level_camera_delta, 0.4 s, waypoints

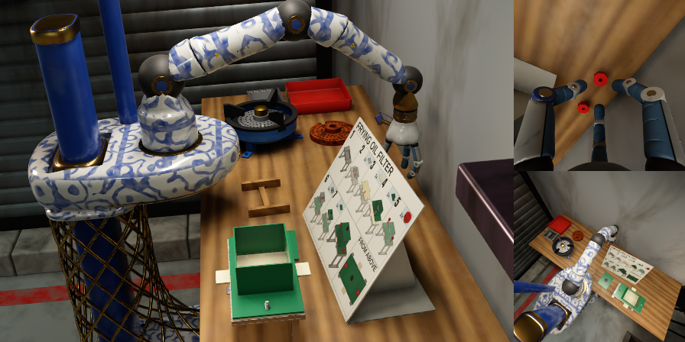R 331 860 1514, -1 100 1, 100 1 9, 44, tips 0 -30 146, 26 15 146, -26 15 147. Base. Camera 939, -3 49 87, 100 6 0

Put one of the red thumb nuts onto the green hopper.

R503559499499483500501t500500500i500500500m500501499
